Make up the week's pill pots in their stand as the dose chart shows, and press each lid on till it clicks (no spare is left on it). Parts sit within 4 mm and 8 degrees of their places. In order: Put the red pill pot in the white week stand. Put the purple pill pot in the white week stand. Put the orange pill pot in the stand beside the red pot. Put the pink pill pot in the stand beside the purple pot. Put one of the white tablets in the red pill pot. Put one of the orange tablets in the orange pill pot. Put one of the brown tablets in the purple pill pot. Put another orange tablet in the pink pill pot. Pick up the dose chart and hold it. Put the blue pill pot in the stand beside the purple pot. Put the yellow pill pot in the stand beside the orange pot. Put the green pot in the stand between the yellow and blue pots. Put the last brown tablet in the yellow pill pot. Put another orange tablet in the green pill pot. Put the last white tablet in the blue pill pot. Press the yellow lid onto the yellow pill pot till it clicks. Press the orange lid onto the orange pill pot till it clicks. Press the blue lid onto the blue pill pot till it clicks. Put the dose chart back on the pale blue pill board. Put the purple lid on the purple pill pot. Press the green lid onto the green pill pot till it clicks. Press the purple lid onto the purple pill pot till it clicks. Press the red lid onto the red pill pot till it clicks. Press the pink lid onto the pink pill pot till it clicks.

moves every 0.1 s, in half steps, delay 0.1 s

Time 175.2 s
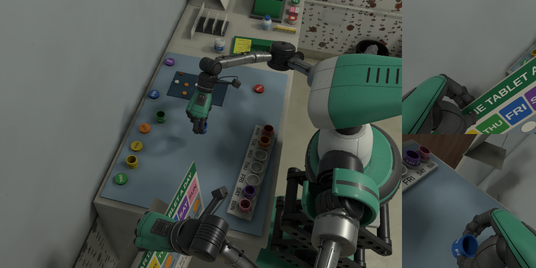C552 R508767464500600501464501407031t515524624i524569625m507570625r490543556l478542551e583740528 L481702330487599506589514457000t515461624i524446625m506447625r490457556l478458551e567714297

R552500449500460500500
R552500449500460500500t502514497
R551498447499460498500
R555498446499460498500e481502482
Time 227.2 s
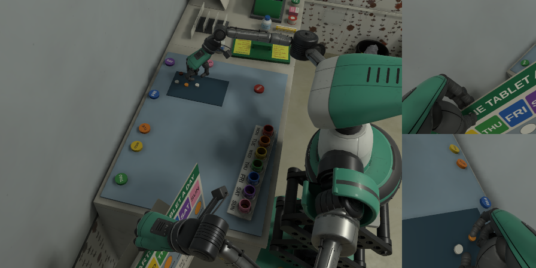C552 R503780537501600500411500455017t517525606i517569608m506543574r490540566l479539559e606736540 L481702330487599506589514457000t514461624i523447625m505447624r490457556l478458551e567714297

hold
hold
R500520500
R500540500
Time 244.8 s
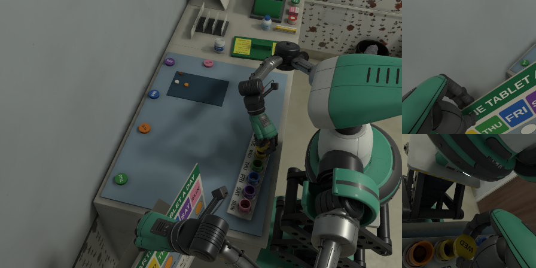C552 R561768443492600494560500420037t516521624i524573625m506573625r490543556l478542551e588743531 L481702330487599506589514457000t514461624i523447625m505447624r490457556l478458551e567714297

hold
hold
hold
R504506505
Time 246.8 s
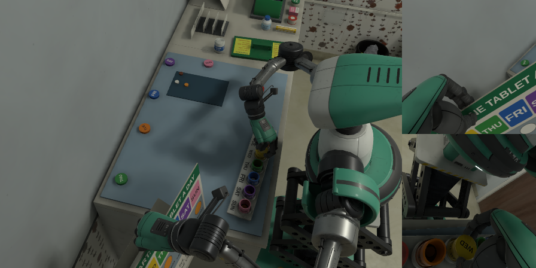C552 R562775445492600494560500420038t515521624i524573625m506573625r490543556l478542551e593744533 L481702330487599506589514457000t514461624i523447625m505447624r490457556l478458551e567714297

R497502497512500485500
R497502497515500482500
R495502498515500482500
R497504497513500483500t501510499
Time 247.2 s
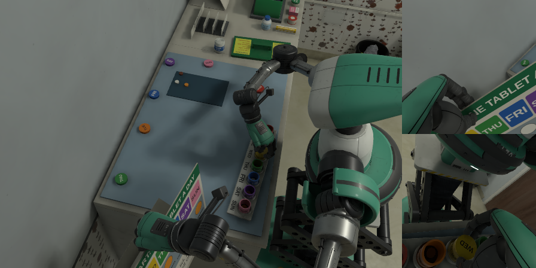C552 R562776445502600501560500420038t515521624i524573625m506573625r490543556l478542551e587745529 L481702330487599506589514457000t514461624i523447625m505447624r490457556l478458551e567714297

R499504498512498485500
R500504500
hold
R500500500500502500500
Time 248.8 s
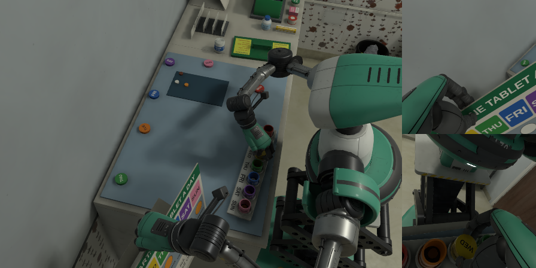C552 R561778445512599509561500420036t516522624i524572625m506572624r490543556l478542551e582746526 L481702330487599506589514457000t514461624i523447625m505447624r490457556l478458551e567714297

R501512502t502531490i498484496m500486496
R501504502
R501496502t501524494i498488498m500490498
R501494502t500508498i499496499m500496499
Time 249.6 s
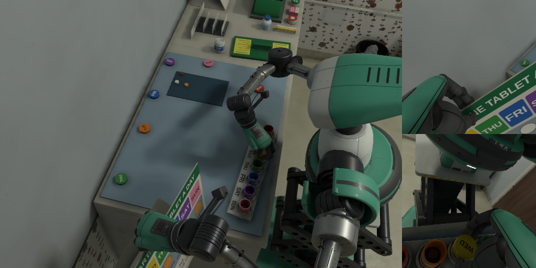C552 R562778445512599509561500420040t516519624i525573625m506574624r490543556l478542551e582746526 L481702330487599506589514457000t514461624i523447625m505447624r490457556l478458551e567714297

Rt500494500i500505500m500506500r500499501l500499501
Rm500506500r500497503
Rt499497500i499503500m501503501r500498506l500499504
Rl500499503
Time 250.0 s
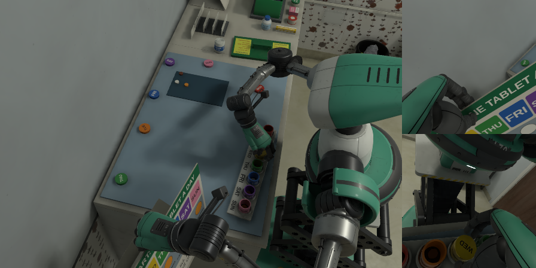C552 R561777445512599509561500420051t516514624i525579625m506580625r490540558l478541552e582746526 L481702330487599506589514457000t514461624i523447625m505447624r490457556l478458551e567714297

Rr500500503l501499506
R500496500t500498500i500503500m500502500r500500502
R498474501500502500500r500500502l501499504
R491454503500504500500t500498500r500500502l500500502
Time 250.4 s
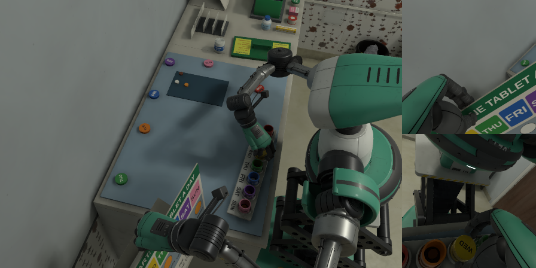C552 R561777445512599509561500420051t515514624i524580625m506580626r490540562l479539557e582746526 L481702330487599506589514457000t514461624i523447625m505447624r490457556l478458551e567714297

R460458513500514500500r500500502l500500501e493474505
R425474523498528501500r500500502
R410488527499536503500
R410498528499538503500
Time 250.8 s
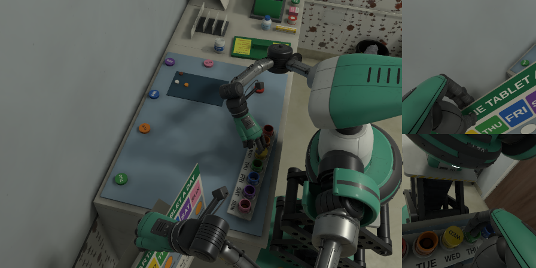C552 R551769448513599506549499413055t515512624i524582625m506582625r490540565l479539559e581742526 L481702330487599506589514457000t514461624i523447625m505447624r490457556l478458551e567714297

R416502526499540504500
R422504524499540504500
R427502522499540504500e501492504
R431504521499540504500e499490503
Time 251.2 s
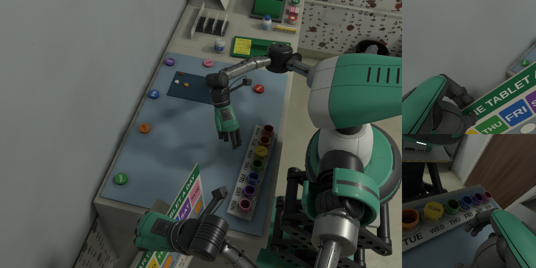C552 R533769453512599502522499402055t515512624i524582625m506582625r490540566l479539559e581741526 L481702330487599506589514457000t514461624i523447625m505447624r490457556l478458551e567714297

R433502520501540504500
R435502520501540504500
R435502520500540506500
R437502519500540506500
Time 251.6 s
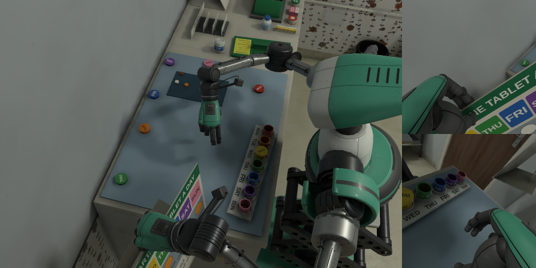C552 R519770457510599499493500400055t515512624i524582625m506582625r490540566l479539559e580740526 L481702330487599506589514457000t514461624i523447625m505447624r490457556l478458551e567714297

R439502518501540504500
R439502518501540504500
R438502516502538506500
R438502516502538506500e490488495
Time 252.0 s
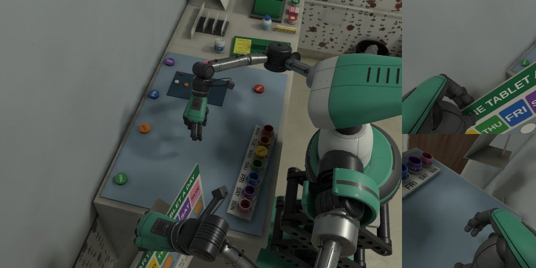C552 R505770461508600497464500407055t515512624i524582625m506582625r490540566l479539559e579739525 L481702330487599506589514457000t514461624i523447625m505447624r490457556l478458551e567714297

R437500519503540503500
R437500519503540503500
R436502517501540504500
R434504518502540506500
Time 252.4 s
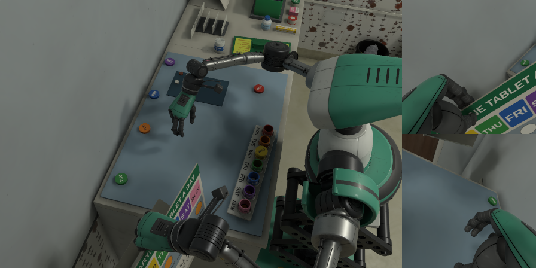C552 R493770465505600497442500418055t515512624i524582625m506582625r490540566l479539559e576737523 L481702330487599506589514457000t514461624i523447625m505447624r490457556l478458551e567714297

R430502519504540505500
R427502520503540503500
R422502520503540503500
R418504521505540502500e463482458
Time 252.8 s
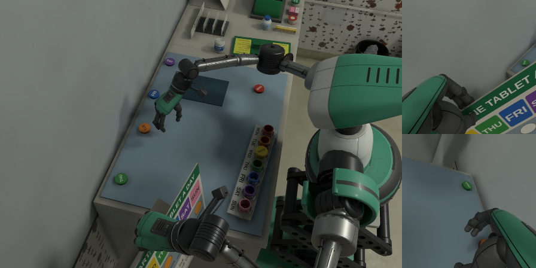C552 R478771469503600497421500438055t515512624i524582625m506582625r490540566l479539559e571736519 L481702330487599506589514457000t514461624i523447625m505447624r490457556l478458551e567714297

R416508522505538502500e460480449
R416512522503534503500e458484439
R428520520503526503500
R446526515503520503500
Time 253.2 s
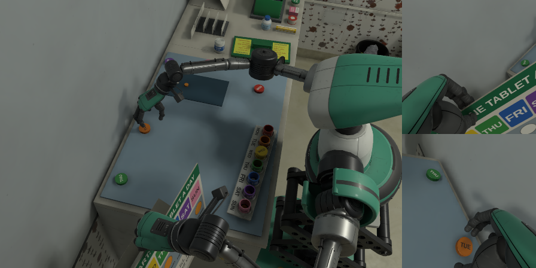C552 R459773474501600498407501464055t515512624i524582625m506582625r490540566l479539559e562732508 L481702330487599506589514457000t514461624i523447625m505447624r490457556l478458551e567714297

R471518508503512503500
hold
hold
R502500499
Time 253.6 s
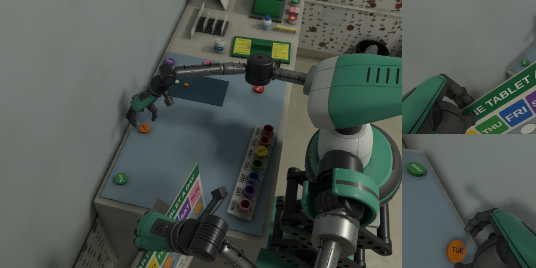C552 R453776476501600499404500471055t515512624i524582625m506582625r490540566l479539559e558732500 L481702330487599506589514457000t514461624i523447625m505447624r490457556l478458551e567714297

hold
hold
R499500498
Lt500490497i500505498
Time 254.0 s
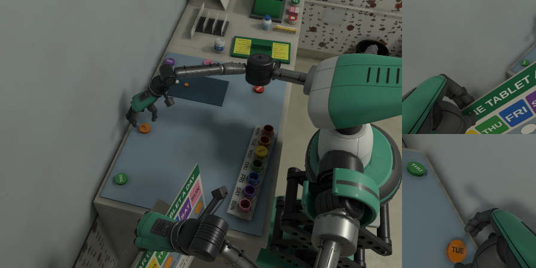C552 R453777476500600500404500471055t515512624i524582625m506582625r490540566l479539559e558732500 L481702330487599506589514457000t514461624i523447625m505447624r490457556l478458551e567714297

hold
hold
R497522503
R496544506
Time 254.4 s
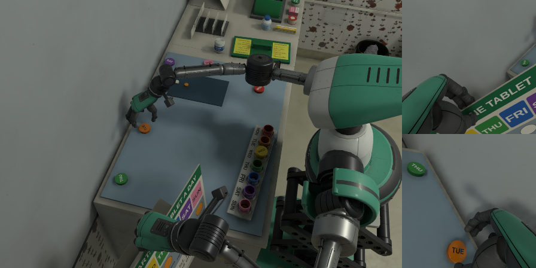C552 R453777476500600500404500471055t515512624i524582625m506582625r490540566l479539559e558732500 L481702330487599506589514457000t514462624i524448625m505447625r490457556l478458551e567714297

R498550505
R499538503t500503500i500497500m500497500
R501522502t500509500i500492500m500491500
R502510499t500502500i500499500m500499500
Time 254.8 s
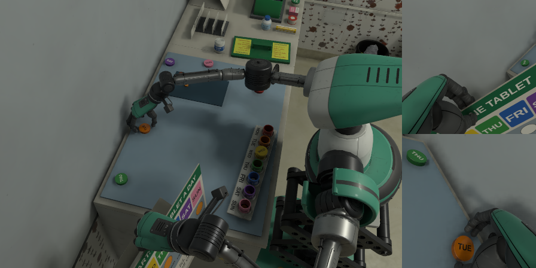C552 R452786477500600500404500471052t515513624i524580625m506580626r490540566l479539559e558736498 L481702330487599506589514457000t514462624i524448625m505447625r490457556l478458551e567714297

Rt500507499i500497500m500497499r500500499l500500499
Rt500503500i500496500m500495500r499500500l500500501
Rt500504500m500495500
Rt499500500i500499500m500501500r500500501
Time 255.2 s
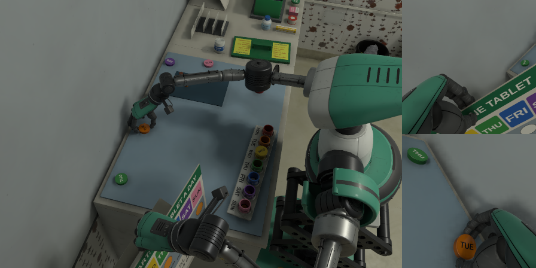C552 R452787477500600500404500471041t515519624i524575625m506574625r490540566l479539560e558737498 L481702330487599506589514457000t514462624i524448625m505447625r490457556l478458551e567714297

Rt500507499i499499500m500500499r500500499l500500499
Rt501512498i499496499m500496499r500500497l501500497 Lt501489496
Rt501514498i499494499m500493499r500500497
Rt501509498i500495499m500494499r500500497l501500497
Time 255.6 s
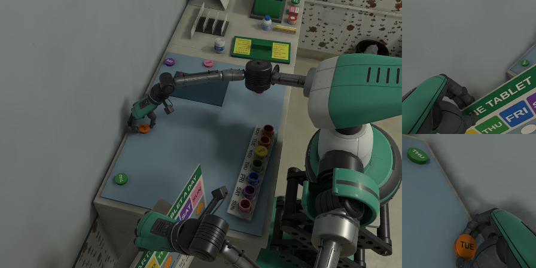C552 R452787477500600500404500471039t515521624i523574625m506575625r490540564l479539558e558737498 L481702330487599506589514457000t514462624i524448625m505447625r490457556l478458551e567714297

Ri500494499r500500497
Rl501500498
Rr500500497l500500498
Rl500500498
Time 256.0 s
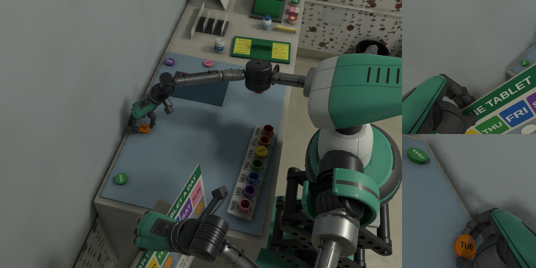C552 R452787477500600500404500471038t515521624i524574625m506574625r490540561l479539555e558737498 L481702330487599506589514457000t514461624i524448625m505447625r490457556l478458551e567714297

hold
R503498501r500501498l500501498
hold
hold
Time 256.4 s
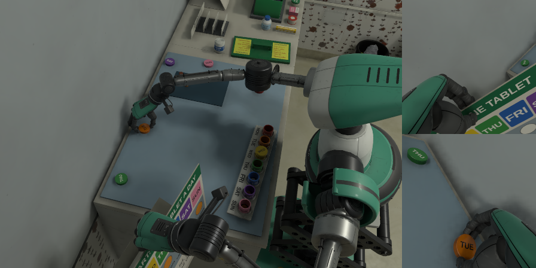C552 R452787477500600500404500471038t515521624i524574625m506574625r490540559l479540553e558737498 L481702330487599506589514457000t514461624i524448625m505447625r490457556l478458551e567714297

R500498500r500501499l500501499
hold
R500484500
R503464501500498500500r500501499l500501499
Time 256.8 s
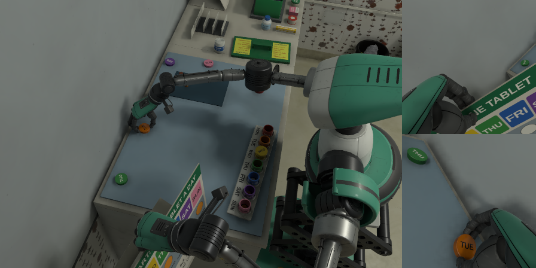C552 R452787477500600500404500471038t515521624i524574625m506574625r490541557l478541552e558737498 L481702330487599506589514457000t514461624i524448625m505447625r490457556l478458551e567714297

R513440500501492502500
R528424496503480501500
R550428492503472501500t501510498r499501499e527478556
R576454487503466501500t501512498i499494499m500494498e541492572
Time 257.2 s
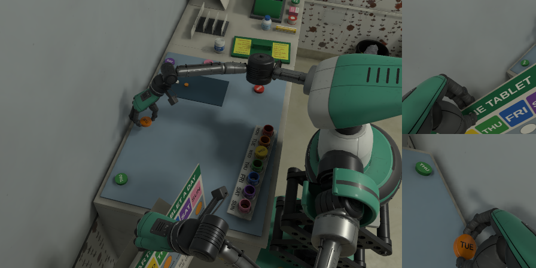C552 R456774476499600501408499462038t515521624i524574625m506574625r490542556l478542551e559734502 L481702330487599506589514457000t514461624i524448625m505447625r490457556l478458551e567714297

R591478486505462502500t501513498i499493499m500493498e551506575
R591490486504462501500t501514498r500501500e549512563
R584494486503462501500e544512550
R580498486503462501500e541510543
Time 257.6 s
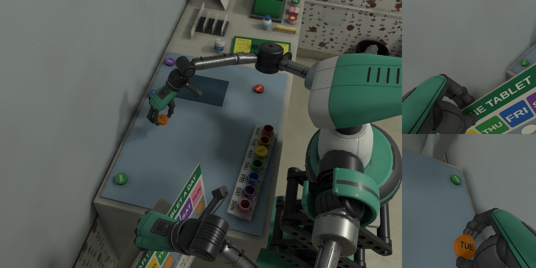C552 R474769473496600505421500439038t515521624i524573625m506574625r490543556l478542551e569733517 L481702330487599506589514457000t514461624i524448625m505447625r490457556l478458551e567714297

R576494487503462501500
R574498488503462501500 Lt502489497
R572496488501462502500
R570498487501462504500t500512497
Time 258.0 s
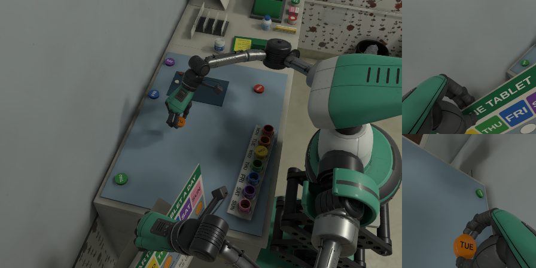C552 R489769470492600506440500420038t516521624i524574625m506574625r490543556l478542551e577735525 L481702330487599506589514457000t515462624i524448625m505447625r490457556l478458551e567714297

R570496487501462504500i499494499
R570496487501462502500m500494499
R569496490501460502500t501513498e528498519
R569498490501460504500i499493499m500493498
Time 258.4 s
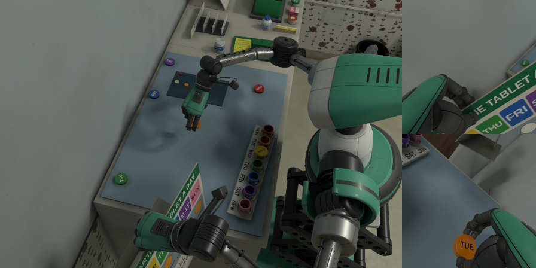C552 R503768468488599504464500407038t515521624i524574625m506574625r490543556l478542551e585737530 L481702330487599506589514457000t515461624i524447625m505447625r490457556l478458551e567714297

R569496490501462504500
R569496490501462504500t501514497
R569496490499462504500t501513497i499494499
R569496490499462503500
